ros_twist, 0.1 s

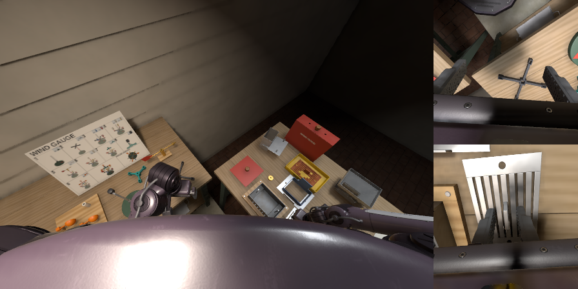R 190 -383 27, 0 1 -100, -73 -69 0, 30. L 269 148 234, 0 0 -100, 0 100 0, 110. Base. Camera 122 -1 843, 54 1 -84, 1 -100 0

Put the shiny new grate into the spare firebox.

right_twist: {linear: {x: 0.001, y: 0.000, z: 0.000}, angular: {x: 0.01, y: 0.10, z: 0.00}}
right_gripper: {position: 0.000}
left_twist: {linear: {x: 0.000, y: 0.000, z: 0.000}, angular: {x: 0.00, y: 0.00, z: 0.00}}
left_gripper: {position: 0.110}
cmd_vel: {linear: {x: 0.000, y: 0.000}, angular: {z: 0.00}}
